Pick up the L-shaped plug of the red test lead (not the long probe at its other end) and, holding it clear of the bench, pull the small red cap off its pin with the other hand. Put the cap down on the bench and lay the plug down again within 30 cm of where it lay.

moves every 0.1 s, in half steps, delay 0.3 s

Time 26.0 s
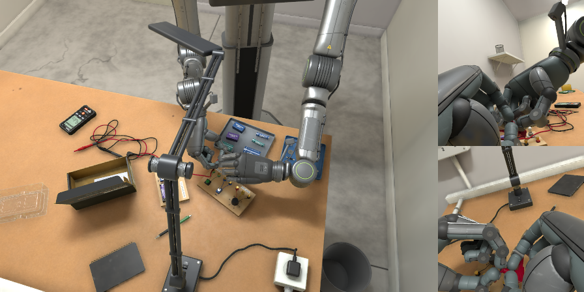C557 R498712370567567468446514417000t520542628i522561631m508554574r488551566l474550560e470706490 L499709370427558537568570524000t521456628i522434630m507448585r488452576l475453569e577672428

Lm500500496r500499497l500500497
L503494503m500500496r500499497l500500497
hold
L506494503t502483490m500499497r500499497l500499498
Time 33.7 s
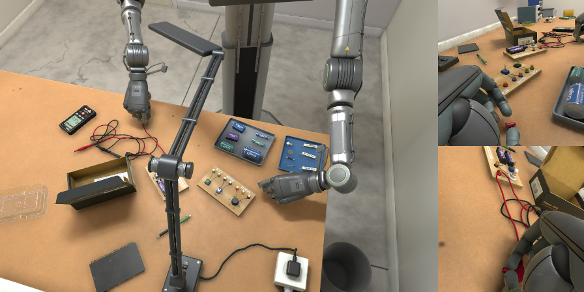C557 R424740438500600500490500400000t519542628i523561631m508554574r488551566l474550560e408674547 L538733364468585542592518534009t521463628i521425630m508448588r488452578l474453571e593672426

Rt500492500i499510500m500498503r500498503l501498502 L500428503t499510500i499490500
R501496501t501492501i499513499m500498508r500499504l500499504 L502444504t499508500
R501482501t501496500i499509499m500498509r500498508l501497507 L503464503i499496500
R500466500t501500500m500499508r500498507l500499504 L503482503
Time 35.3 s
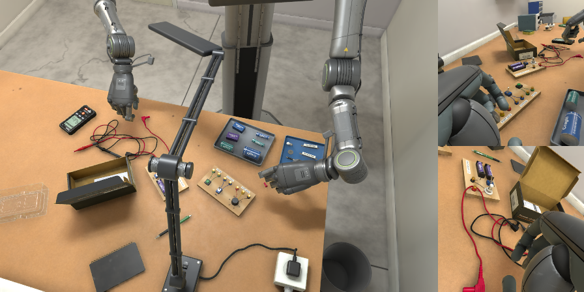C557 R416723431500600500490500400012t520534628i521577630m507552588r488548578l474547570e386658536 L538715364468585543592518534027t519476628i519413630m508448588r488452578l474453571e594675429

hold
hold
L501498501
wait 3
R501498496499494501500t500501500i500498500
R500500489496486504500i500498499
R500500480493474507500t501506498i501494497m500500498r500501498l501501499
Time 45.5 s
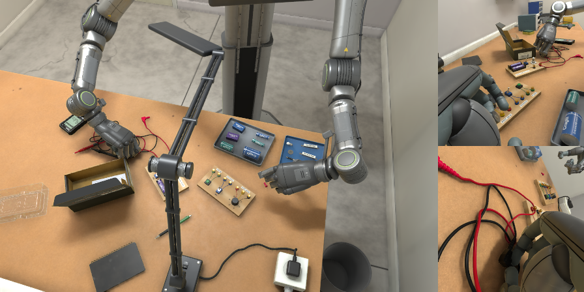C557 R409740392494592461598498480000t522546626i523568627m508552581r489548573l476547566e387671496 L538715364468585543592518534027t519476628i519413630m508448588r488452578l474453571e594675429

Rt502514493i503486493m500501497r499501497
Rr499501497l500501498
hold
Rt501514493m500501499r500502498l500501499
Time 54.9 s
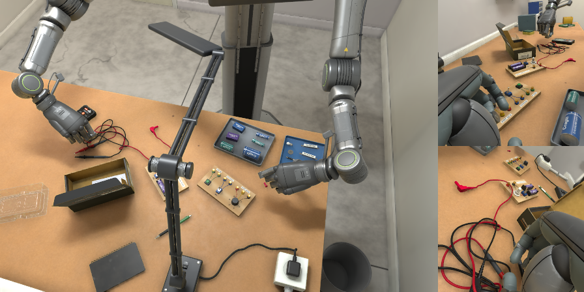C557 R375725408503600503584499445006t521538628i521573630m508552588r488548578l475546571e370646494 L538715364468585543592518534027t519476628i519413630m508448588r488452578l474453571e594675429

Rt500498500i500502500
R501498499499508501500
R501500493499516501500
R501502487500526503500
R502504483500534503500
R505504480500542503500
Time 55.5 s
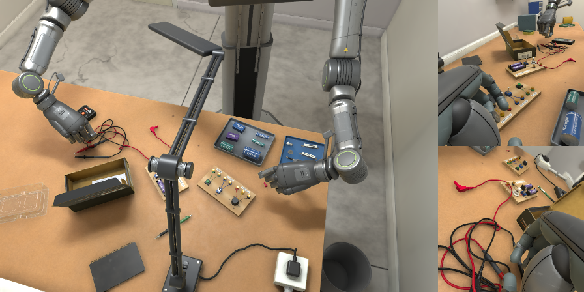C557 R375725407502600503583499444008t521537628i521575630m508552589r488548578l475546571e370646495 L538715364468585543592518534027t519476628i519413630m508448588r488452578l474453571e594675429

R504506479500546503500
R505506477502546504500
R504506476502546504500
R504506476502546504500
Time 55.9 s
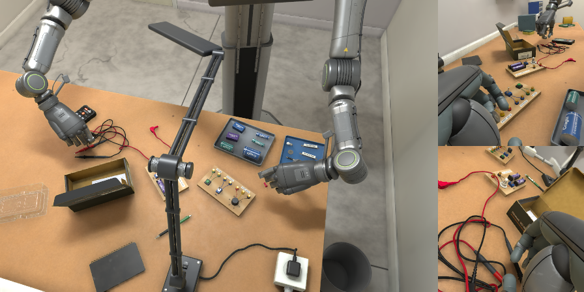C557 R375726404501600503568501426009t521537628i521575630m508552589r488548578l475546571e370647497 L538715364468585543592518534027t519476628i519413630m508448588r488452578l474453571e594675429

R504506476500548503500
R505506477499548504500
R505504477499546504500
R505504477499544504500
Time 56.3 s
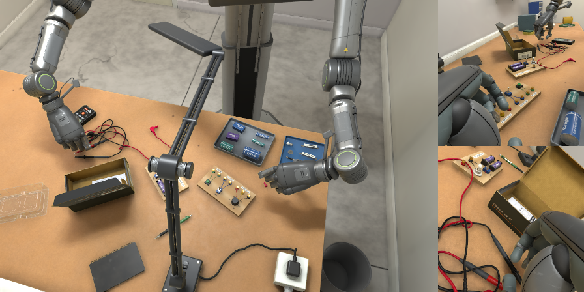C557 R375728400500600504549504413009t521537628i521575630m508552589r488548578l475546571e371649499 L538715364468585543592518534027t519476628i519413630m508448588r488452578l474453571e594675429

R504504479500542503500
R504502482500534503500
R501500487500526503500
hold
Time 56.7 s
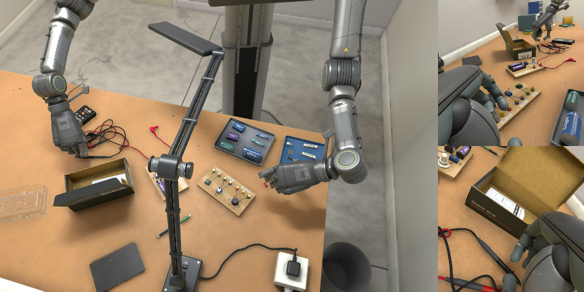C557 R376729396500600504524504403009t521537628i521575630m508552589r488548578l475546571e373652499 L538715364468585543592518534027t519476628i519413630m508448588r488452578l474453571e594675429

R504498498499508501500
hold
R503498503
hold
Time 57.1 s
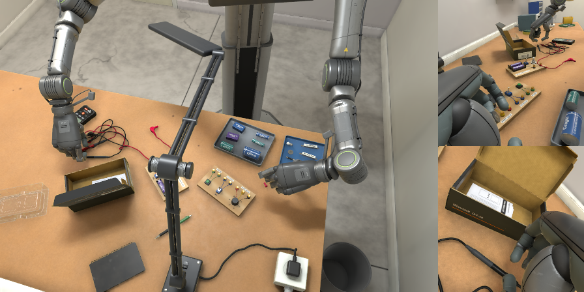C557 R376730393499600505510505401009t521537628i521575630m508552589r488548578l475546571e374654499 L538715364468585543592518534027t519476628i519413630m508448588r488452578l474453571e594675429

hold
R511510500501500499500
R520522497501502499500
R523532494
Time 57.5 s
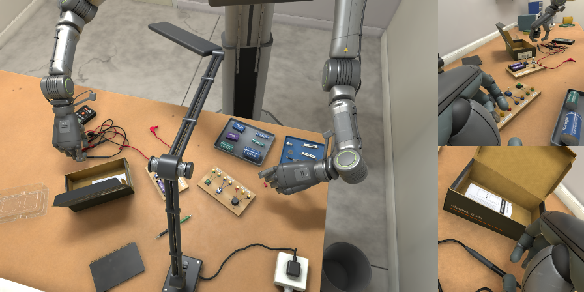C557 R376730393499600504509504401009t521537628i521575630m508552589r488548578l475546571e374654499 L538715364468585543592518534027t519476628i519413630m508448588r488452578l474453571e594675429

R520534494500504500500
R514532497
R508530500
R503524503
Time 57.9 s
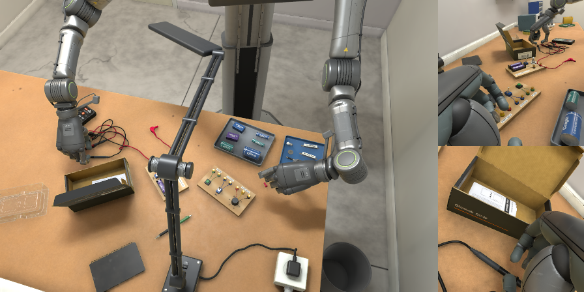C557 R379735392500600505508505400009t521537628i521575630m508552589r488548578l475546571e378659498 L538715364468585543592518534027t519476628i519413630m508448588r488452578l474453571e594675429

R503518503
hold
R501502501
hold
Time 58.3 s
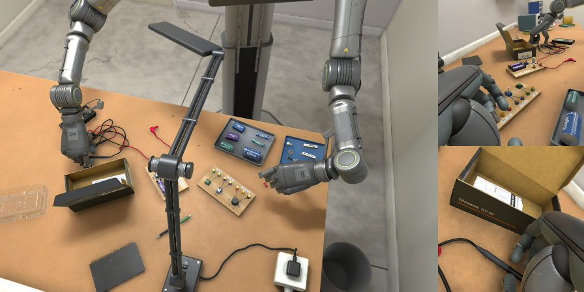C557 R379739392500600505508505400009t521537628i521575630m508552589r488548578l475546571e380663497 L538715364468585543592518534027t519476628i519413630m508448588r488452578l474453571e594675429

Rt500503500i500499500
Rt500506500i500496501
hold
Ri500495500
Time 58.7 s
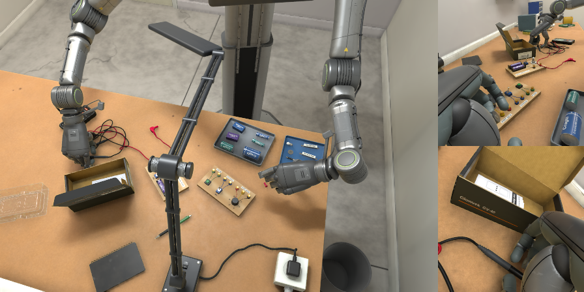C557 R379740392500600505508505400008t521537628i521575629m508552589r488548578l475546571e381663497 L538715364468585543592518534027t519476628i519413630m508448588r488452578l474453571e594675429

Rt500502500i500495500
Ri501495500
Rt500503500i501495500
Rt500504500i501495500
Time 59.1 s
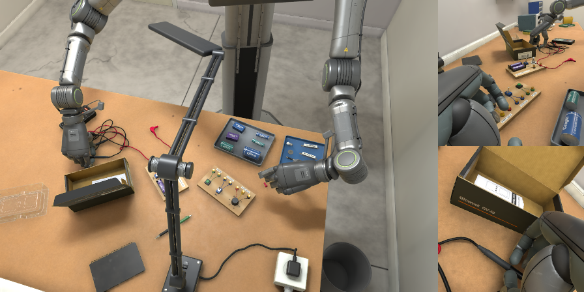C557 R379740392500600505508505400000t521543628i522569630m508552589r488548578l475546571e381663497 L538715364468585543592518534027t519476628i519413630m508448588r488452578l474453571e594675429

Rt500502499i500497499m499500499
Rt501507496i501493496m500500496r500500497l500501498
Rt501511494i502489494r500500496l501500497
Rt501512494i502489494m500500496
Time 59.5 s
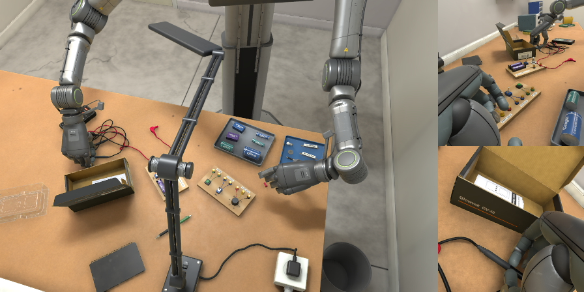C557 R379740392500600505507505400000t521544629i522566631m508552588r488548578l475546571e381663497 L538715364468585543592518534027t519476628i519413630m508448588r488452578l474453571e594675429

Rm500500496r500500496l501501497
Rm500500496l501501497
Rm500500496r500500497
Rm500500496r500501497l500500497
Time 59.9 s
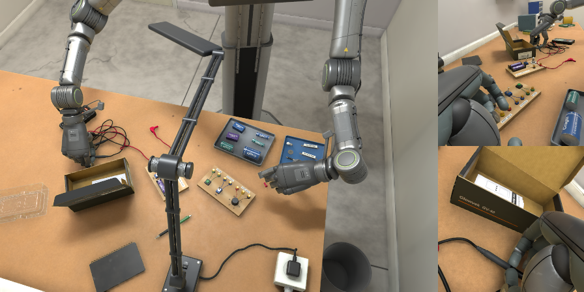C557 R379740392500600505507505400000t520545628i522565629m508552583r489548574l475547567e381663497 L538715364468585543592518534027t519476628i519413630m508448588r488452578l474453571e594675429

hold
Rm500500497r499501497l500500497
Rm500501497r499501497l500501498
hold
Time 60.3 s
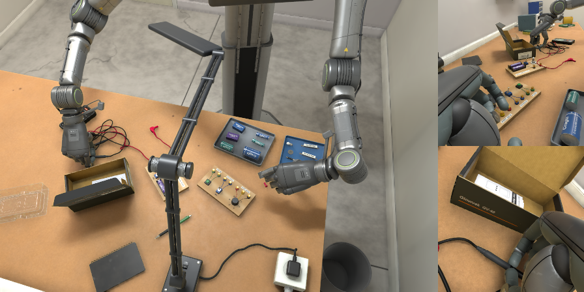C557 R379740392500600505507505400000t520545628i522565629m508552578r489548571l475548564e381663497 L538715364468585543592518534027t519476628i519413630m508448588r488452578l474453571e594675429

hold
R503488503500498500500m500501499r500502499l500501499
R503480503501494501500
R503478503500486500500
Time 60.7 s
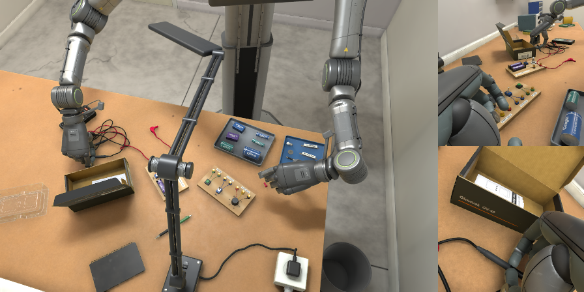C557 R379740392500600505507505400000t520545628i522565629m508553575r488549568l474549562e381663497 L538715364468585543592518534027t519476628i519413630m508448588r488452578l474453571e594675429

R504482504500476500500
R503490506500466500500
R504494507500458500500
R504496507500454500500
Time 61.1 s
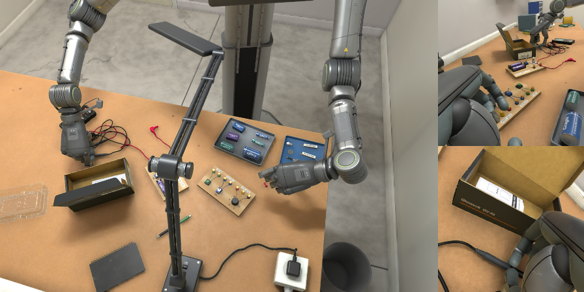C557 R380737392499600505516505401000t520545628i522565630m508554575r488551567l474549561e379661497 L538715364468585543592518534027t519476628i519413630m508448588r488452578l474453571e594675429

R504496507500452500500
R504496507500452500500
R504496507500452500500
R504498504500458500500
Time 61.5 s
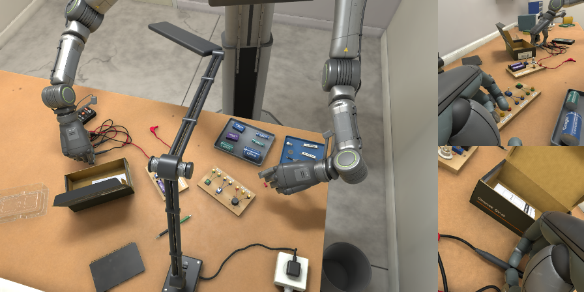C557 R380737393498600505538506408000t520545628i522565630m508554575r488551567l474549561e378660494 L538715364468585543592518534027t519476628i519413630m508448588r488452578l474453571e594675429

R503502506500466500500
R502510504500478500500
R502514504t502508496i502492496r500500499
R503512503t501503499i501497499
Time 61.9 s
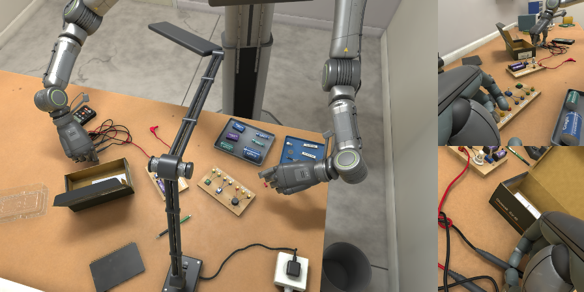C557 R380737394496600504559506420000t520545628i522565630m508554575r488551567l474549561e378660490 L538715364468585543592518534027t519476628i519413630m508448588r488452578l474453571e594675429

R503506503500498500500t500499500i500501500r500500501
Rr500500501
hold
Rt500499499i500501499
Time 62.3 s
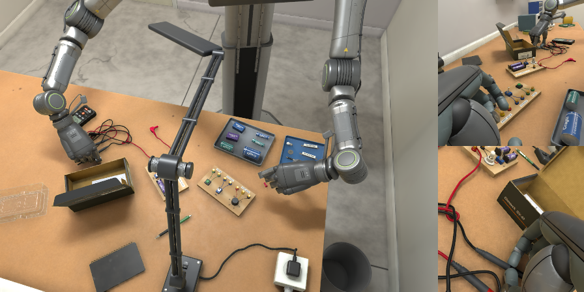C557 R380740394496600504563506423000t520544628i523566630m508554575r488551567l474549561e380661489 L538715364468585543592518534027t519476628i519413630m508448588r488452578l474453571e594675429

Rt500497499i500503499
Rt500493500i499508500m500499504r500499502l500498502
Rt500490501i498509500m500498508r500497504l500499504
Rt500494501i499506500m500498509r500498508l501497505
